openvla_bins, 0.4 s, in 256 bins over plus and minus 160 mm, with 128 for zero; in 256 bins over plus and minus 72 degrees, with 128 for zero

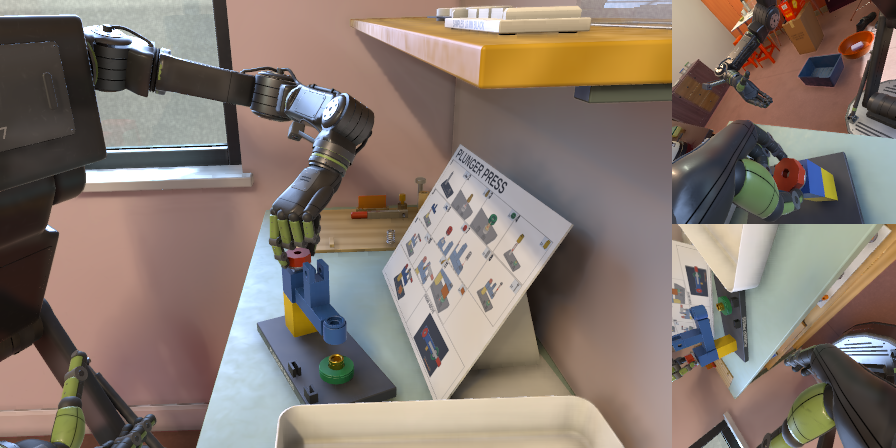R -258 197 614, 5 -52 85, 46 77 44, 96, tips 15 -12 123, 21 106 124, 4 106 125, -13 107 122, -28 104 102. L -60 47 833, 3 93 37, 70 -28 66, 23, tips 16 -20 125, 15 -73 126, 7 -43 65, -9 -40 58, -22 -40 53. Base. Camera 504, -3 -93 -37

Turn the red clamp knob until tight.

128 128 128 128 128 128 255 128 128 128 128 128 128 128 128 128 128 128 128 128 128 128 128 128 129 127 90 113 87 128 133 128 128 124 128 128 128 134 127 129 132 128 128 132 128 128 128
